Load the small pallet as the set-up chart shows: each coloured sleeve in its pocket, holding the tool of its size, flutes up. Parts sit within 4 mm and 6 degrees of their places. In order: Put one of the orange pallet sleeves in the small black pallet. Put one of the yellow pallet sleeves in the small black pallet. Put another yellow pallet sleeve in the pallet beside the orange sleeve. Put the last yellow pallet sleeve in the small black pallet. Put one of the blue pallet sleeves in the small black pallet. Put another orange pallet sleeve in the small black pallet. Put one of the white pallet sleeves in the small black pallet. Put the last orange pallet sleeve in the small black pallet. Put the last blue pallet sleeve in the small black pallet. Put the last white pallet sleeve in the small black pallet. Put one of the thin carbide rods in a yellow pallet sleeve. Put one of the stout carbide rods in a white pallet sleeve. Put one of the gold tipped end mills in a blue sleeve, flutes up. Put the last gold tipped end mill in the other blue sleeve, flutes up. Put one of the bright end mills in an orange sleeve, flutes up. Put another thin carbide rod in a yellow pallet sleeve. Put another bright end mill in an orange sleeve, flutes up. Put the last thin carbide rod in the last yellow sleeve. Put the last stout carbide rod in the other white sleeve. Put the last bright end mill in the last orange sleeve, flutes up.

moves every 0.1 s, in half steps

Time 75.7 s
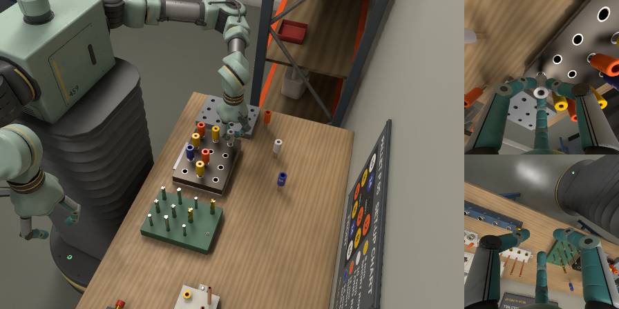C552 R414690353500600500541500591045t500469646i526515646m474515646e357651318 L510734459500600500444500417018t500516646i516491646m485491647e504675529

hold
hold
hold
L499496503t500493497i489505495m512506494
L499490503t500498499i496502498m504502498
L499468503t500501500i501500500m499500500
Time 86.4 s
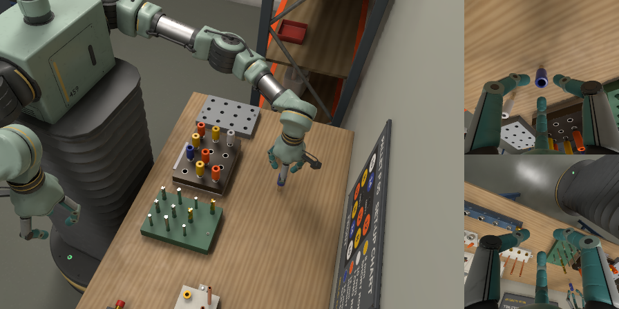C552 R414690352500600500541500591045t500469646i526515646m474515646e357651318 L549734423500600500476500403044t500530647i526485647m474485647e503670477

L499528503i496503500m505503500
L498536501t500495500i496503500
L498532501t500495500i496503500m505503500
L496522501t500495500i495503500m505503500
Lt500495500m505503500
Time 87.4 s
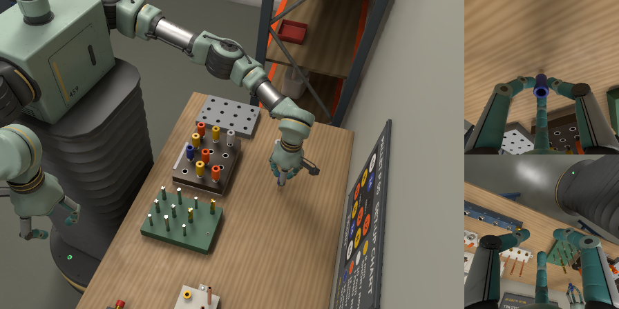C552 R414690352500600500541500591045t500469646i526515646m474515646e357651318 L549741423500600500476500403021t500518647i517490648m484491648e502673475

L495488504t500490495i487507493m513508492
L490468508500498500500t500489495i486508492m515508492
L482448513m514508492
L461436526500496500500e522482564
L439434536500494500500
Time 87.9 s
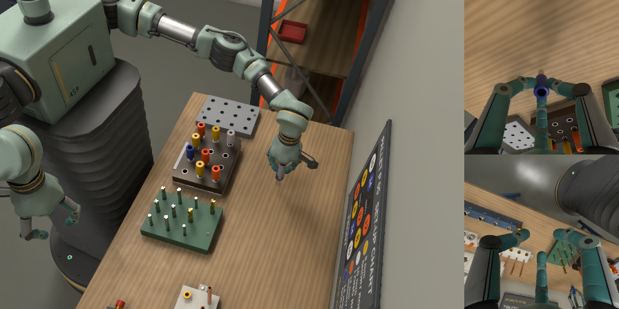C552 R414690352500600500541500591045t500469646i526515646m474515646e357651318 L546734425500600500477500403019t500517647i516491646m485492646e504671480

L418438548m513508493
L400446557500492500500
L386454565500492500500
L379460570501492502500
L375466571501492502500
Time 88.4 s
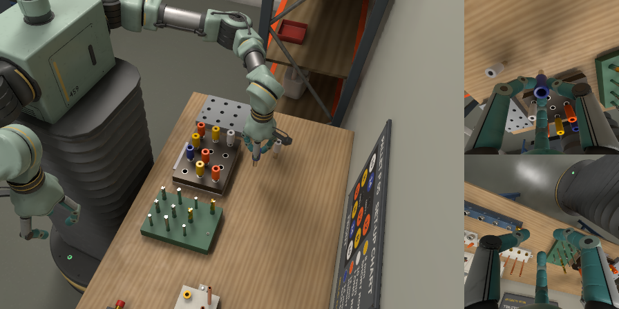C552 R414690353500600500541500591045t500469646i526515646m474515646e357651318 L526724436501600500482500402019t500517647i516491646m485492646e508669502

L377474570501492502500e498510584
L387490564501492502500e494522569
L405512555501492502500
L432528541501492502500
L460534524501492502500
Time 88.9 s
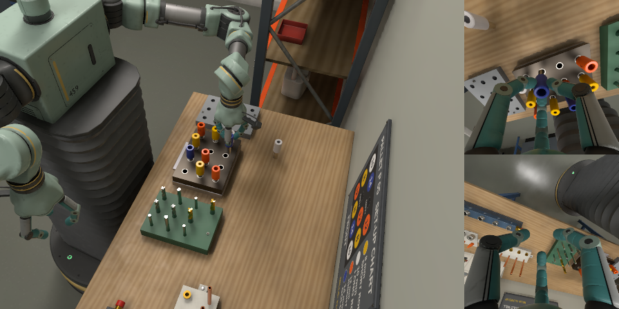C552 R414690353500600500541500591045t500469646i526515646m474515646e357651318 L507725446501600500488500401019t500517647i516491646m485492646e507673516

L481528512
hold
hold
L499500503
hold
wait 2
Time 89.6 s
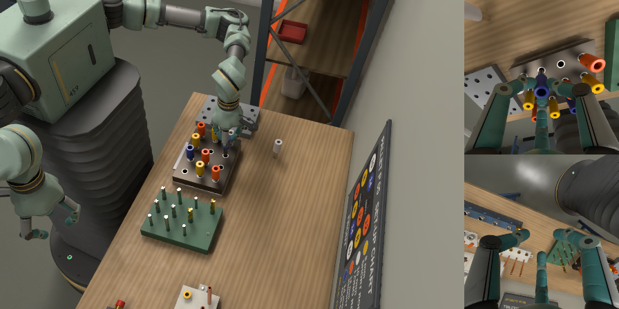C552 R414690352500600500541500591045t500469646i526515646m474515646e357651318 L506728447500600500489500401019t500517647i516491646m485492646e507676517

hold
L501498502
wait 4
L498500501
L499504498
L499508498
L498510501
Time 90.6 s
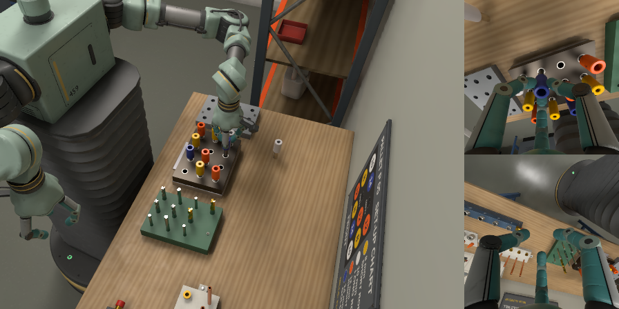C552 R414690352500600500541500591045t500469646i526515646m474515646e357651318 L506729447500600500489500401019t500517647i516491646m485492646e506676517

L499512503
L498512505
L498512505
L498512505t500489495i486507493m512507494
L497512503
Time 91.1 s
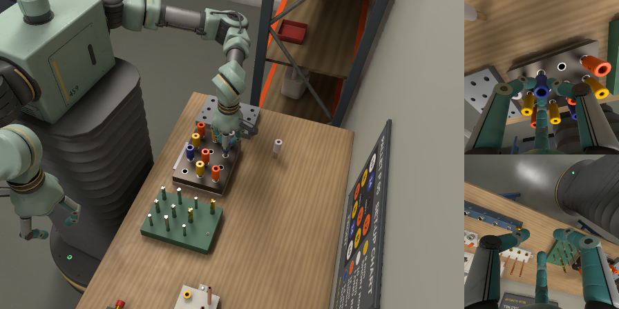C552 R414690352500600500541500591045t500469646i526515646m474515646e357651318 L506732447500600500489500401019t500517647i516491646m485492646e506678517

L499512503
L499510503
L499510503
L499510503
L499512503
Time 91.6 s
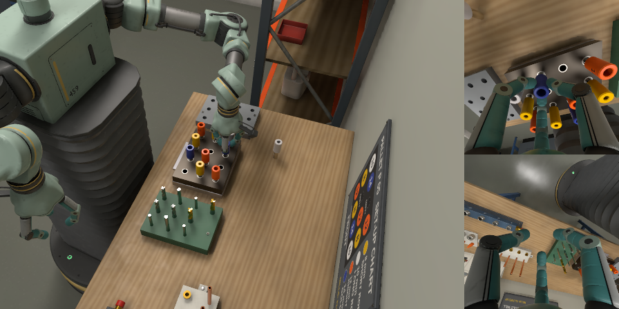C552 R414690352500600500541500591045t500469646i526515646m474515646e357651318 L506735447500600500489500401019t500517646i515491646m485492647e506679517

hold
hold
hold
L499496503t500492496i490506495m510506495
L499490503t500497499i497502499m503502499
L499468503t500501500i501500500m499500500
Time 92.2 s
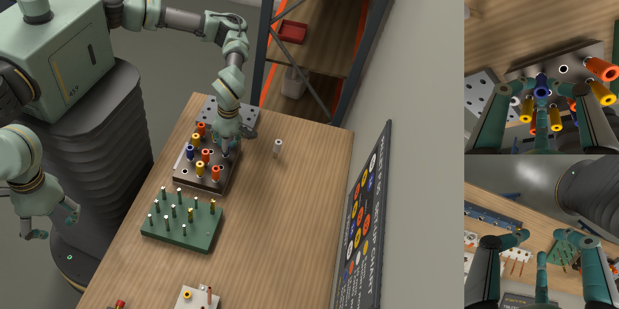C552 R414690352500600500541500591045t500469646i526515646m474515646e357651318 L506735447500600500489500401020t500518647i516491647m484491647e506680517

L504444505t500502500i502499500m498499500
L524430508t500503500i503498500m497498500
L550432513498502501500t500504500i503498500m497498500
L582450520t500511500i509495500m491494500
L608468525500504500500e505468507
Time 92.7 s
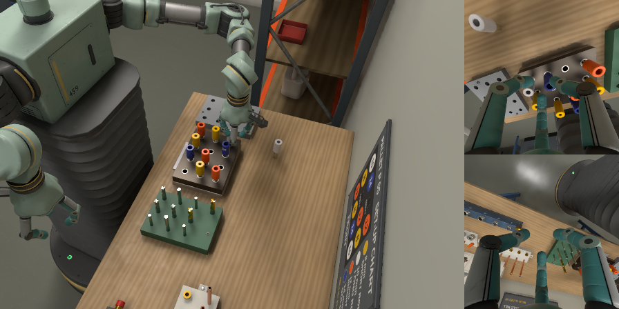C552 R414690352500600500541500591045t500469646i526515646m474515646e357651318 L514724448500600500489500401035t500526647i522487647m478488647e507672518

L625486530500504500500
L630498532
L632510531499504498500
L625520530499504498500
L605534524499506498500
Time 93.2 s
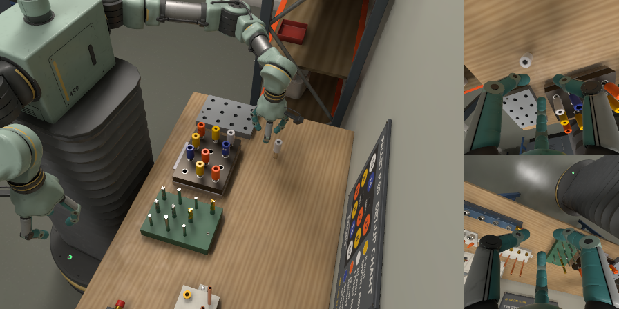C552 R414690353500600500541500591045t500469646i526515646m474515646e357651318 L537725453499600500486500401045t500531647i527485647m474485647e508668517

L582544520
L550546513499504498500
L525538510499504498500
L508524505
hold
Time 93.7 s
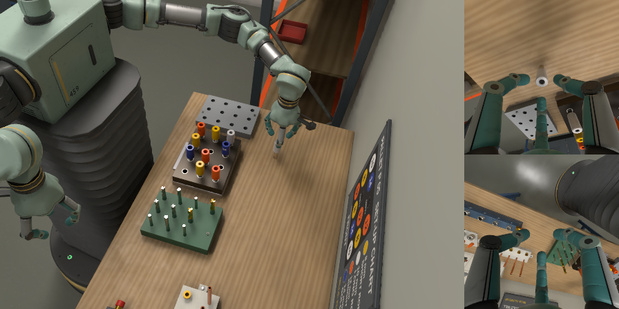C552 R414690352500600500541500591045t500469646i526515646m474515646e357651318 L548733456500600500483500401045t500531647i527485647m474485647e508671514

hold
hold
hold
L498514501t500495500i495503500m505503500
L497530499
L496540501t500495500i495503500m505503500
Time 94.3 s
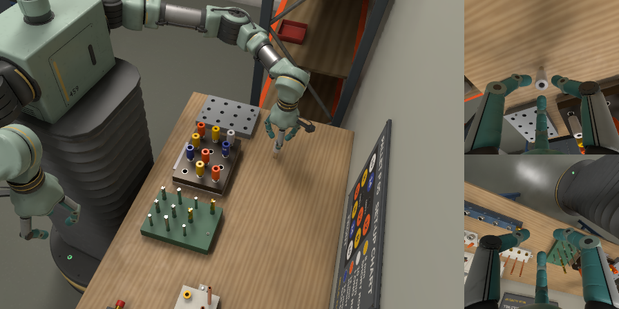C552 R414690352500600500541500591045t500469646i526515646m474515646e357651318 L548736455500600500483500401036t500526647i523487647m477487647e508673513

L498536501t500495500i495503500m505503500
L497524503t500495500i495503500m505503500
L499514503t500495500i495503500m505503500
Lt500495500i495503500m505503500
Lt500495500i495503500m505503500
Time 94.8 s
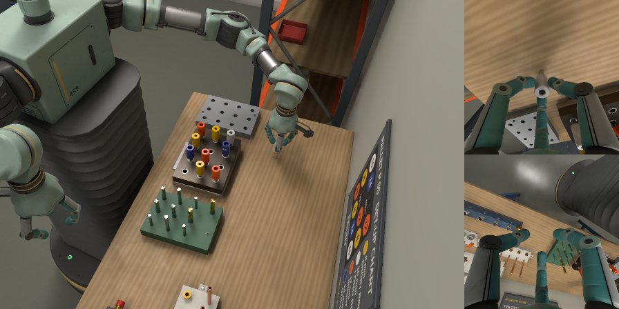C552 R414690353500600500541500591045t500469646i526515646m474515646e357651318 L548741455500600500483500401022t500519647i517491647m484490647e507676513

Lt500495500i495503500m506503500
Lt500498499i496502498m504502498
L498496501t500494497i491505495m509505495
L496488501t500490494i486508491m514508491
L494466500t500489494i485508491m515509491
L484438497i486508492e504476505
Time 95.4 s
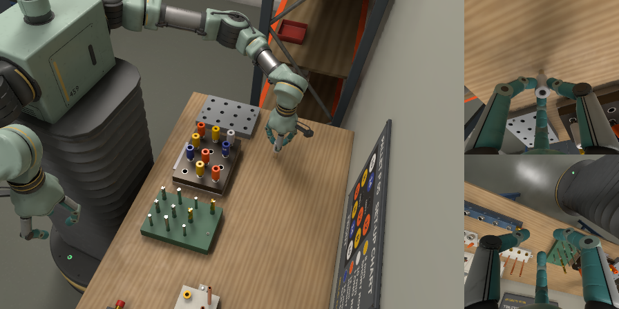C552 R414690352500600500541500591045t500469646i526515646m474515646e357651318 L548740455500600500483500401018t500518646i515492646m485491647e507675513

L460414490m514508492
L430400479i487507493
L401404469t500490496
L383412463
L371426459
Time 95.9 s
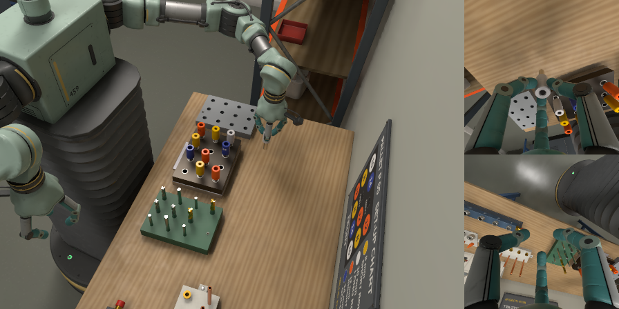C552 R414690353500600500541500591045t500469646i526515646m474515646e357651318 L538724452500600499483499401018t500518646i515492646m485491647e508667516

L369436458
L364444457
L361450456
L359456455e503498445
L358464453
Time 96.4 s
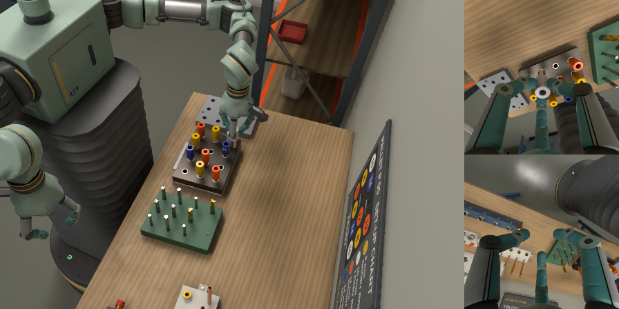C552 R414690352500600500541500591045t500469646i526515646m474515646e357651318 L509712442501600500483500401018t500518646i515492646m485492647e509664512

L356478454
L357498456
L369526460
L384554465
L414578475
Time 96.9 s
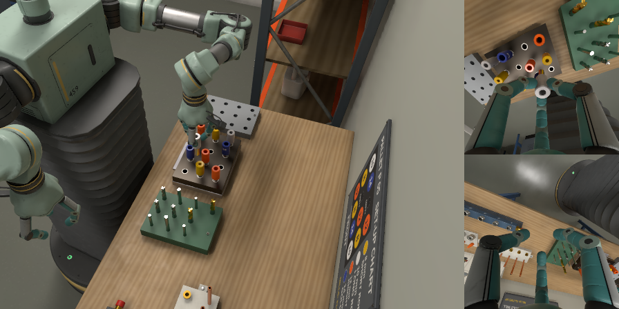C552 R414690352500600500541500591045t500469646i526515646m474515646e357651318 L485712433501600500483500401018t500518646i515492646m485492647e508669496

L443590485t500489495m513509492
L470580494
L485560499e492532497
L494534500500500500500e496518500
Le500504500
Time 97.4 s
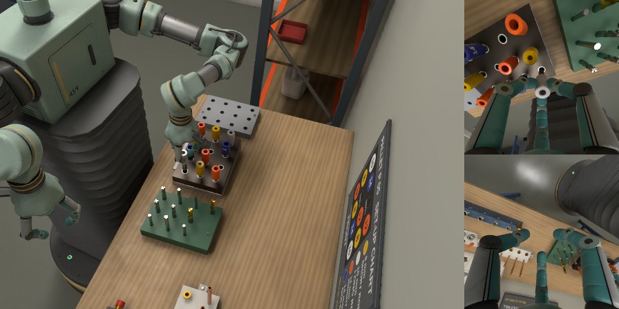C552 R414690353500600500541500591045t500469646i526515646m474515646e357651318 L475727430500600500483500401018t500518646i515492646m485492647e505678493

hold
hold
hold
hold
L500498504
L499502503
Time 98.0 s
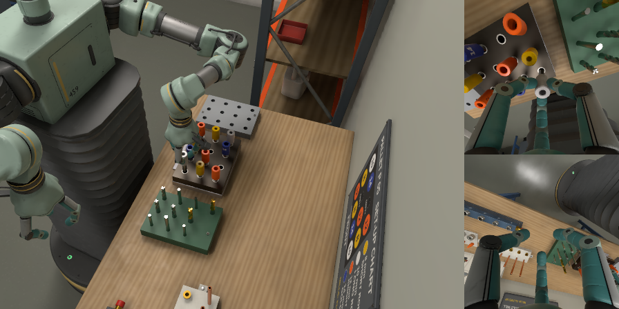C552 R414690352500600500541500591045t500469646i526515646m474515646e357651318 L475728430500600500483500401018t500518646i515492646m485492647e505679493

L499508503
L499512503
L499512503
L500512504
L500512504
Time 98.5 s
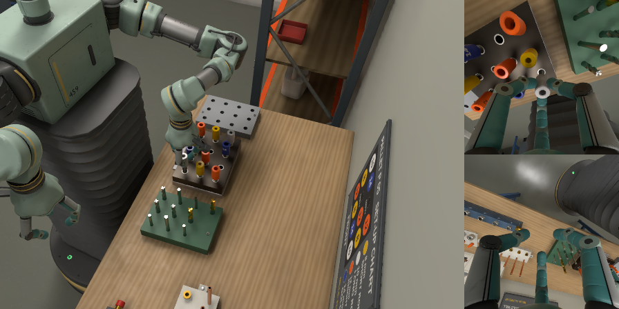C552 R414690352500600500541500591045t500469646i526515646m474515646e357651318 L475731430500600500483500401018t500518646i515492646m485492647e505680493

L500512504
L500512504
L500510504
L500510504
L500510504
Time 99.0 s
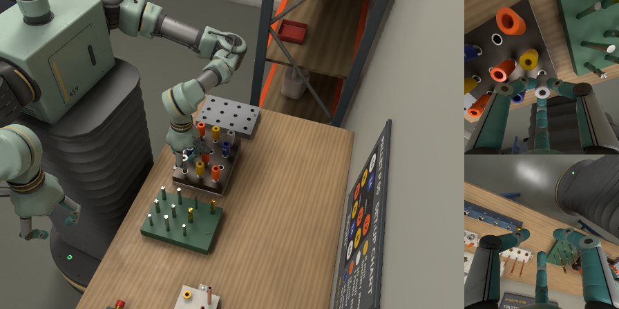C552 R414690352500600500541500591045t500469646i526515646m474515646e357651318 L475733431500600500483500401018t500518646i515492646m485492647e505682494

L499512503
L499512503
L499510503
hold
hold
hold
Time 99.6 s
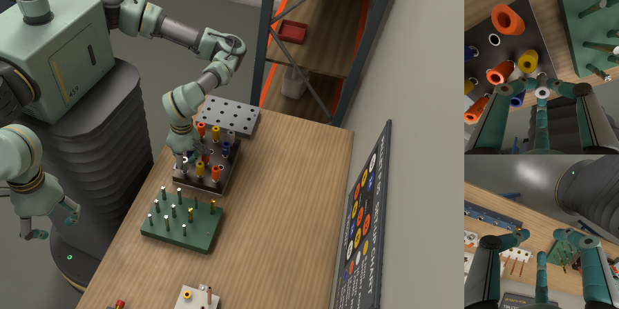C552 R414690352500600500541500591045t500469646i526515646m474515646e357651318 L475736431500600500483500401018t500518646i515492646m485492646e504683494

L499498503t500495498i494504497m507504497
L499490503t500501500i499500500m501500500
L499468503t500502500i501499500m499499500
L497444497t500503500i502499500m498499500
L486430473t500503500i503498500m497498500
L472430444t500506500i506496500m494496500
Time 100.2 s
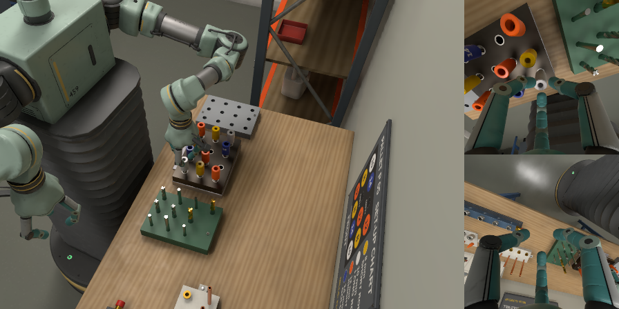C552 R414690353500600500541500591045t500469646i526515646m474515646e357651318 L475728429500600500483500401025t500522646i518490647m482490647e505679492

L456448412t500504500e482470396
L447466388t500503500e464486372
L441484373
L439496367
L437506368
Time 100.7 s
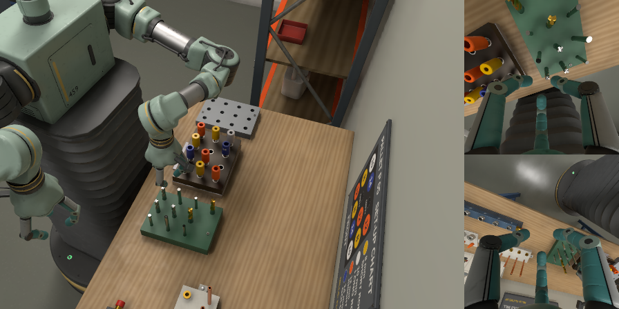C552 R414690352500600500541500591045t500469646i526515646m474515646e357651318 L464723406500600501483501401035t500526646i522487647m478487647e499675469

L438514371e430490377
L445530388e433496397
L455542410e440510420
L471546440e456520451
L484540470e473520474
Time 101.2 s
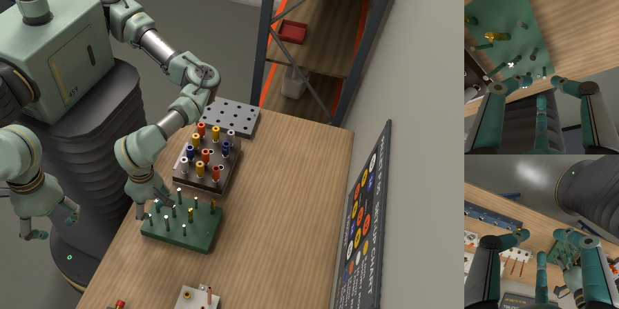C552 R414690352500600500541500591045t500469646i526515646m474515646e357651318 L455730386500600501483501401036t500526646i522487647m478487647e487675449

L494526489
hold
hold
hold
hold
L499514503t500495500i495503500m505503500
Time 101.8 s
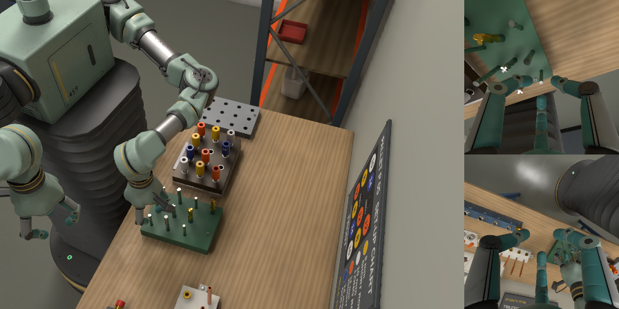C552 R414690352500600500541500591045t500469646i526515646m474515646e357650318 L455733385500600500483500401036t500526646i522487647m478487647e485677448

L499530503
L501540504t500495500m505503500
L500536504t500495500i495503499m506503499
L501524502t500495500i495503500m505503499
L499514503t500495500m505503500
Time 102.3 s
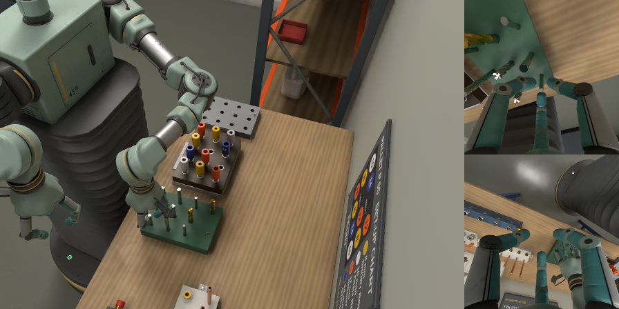C552 R414690352500600500541500591045t500469646i526515646m474515646e357650318 L455739385500600500483500401020t500518647i516491646m485491647e484681449

Lt500495500i496502500m504503500
Lt500495500i495503500m504503500
Lt500495500i495503500m505503500
Lt500495500i495503500m505503500
L499498503t500495500i495503500m505503500
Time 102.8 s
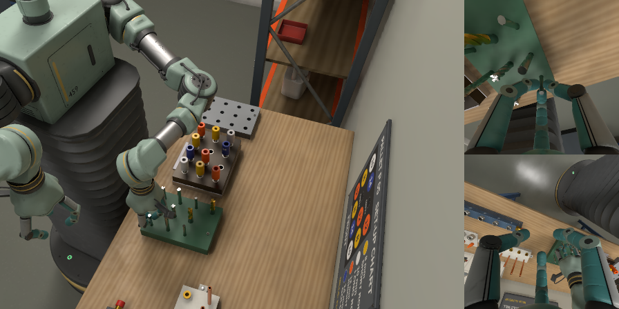C552 R414690352500600500541500591045t500469646i526515646m474515646e357650318 L455740385500600500483500401007t500511647i510494647m490494647e484681449

Lt500499500i498501499m502501499
Lt500496497i493504495m507504495
Lt500492495i488507492m512507492
L499494503t500489494i486508491m514508491
L499486503
